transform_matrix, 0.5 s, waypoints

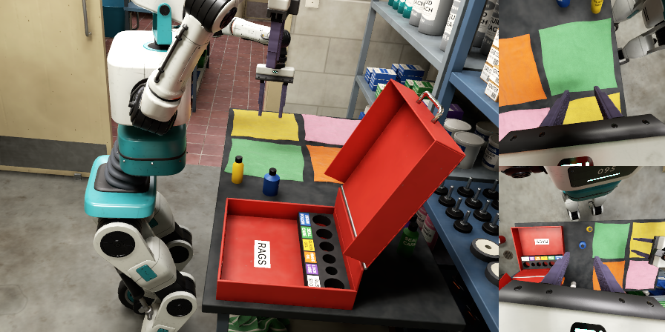R 355 -112 426, -2 3 -100, 34 94 2, 60. L 443 198 132, -3 -14 -99, -97 23 0, 60. Base. Camera 82 -1236 780, 18 84 -51, 98 -16 9
right matrix: -0.938 0.345 -0.017 0.355 0.344 0.938 0.025 -0.112 0.025 0.018 -1.000 0.426; gripper: 0.060
left matrix: -0.224 -0.974 -0.030 0.443 -0.964 0.226 -0.138 0.198 0.141 -0.002 -0.990 0.132; gripper: 0.060
base: 0.000 0.000 0.000

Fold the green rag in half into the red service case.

right matrix: -0.572 0.820 -0.013 0.373 0.818 0.571 0.077 -0.065 0.071 0.034 -0.997 0.286
left matrix: -0.224 -0.974 -0.031 0.444 -0.964 0.226 -0.139 0.198 0.142 -0.001 -0.990 0.115
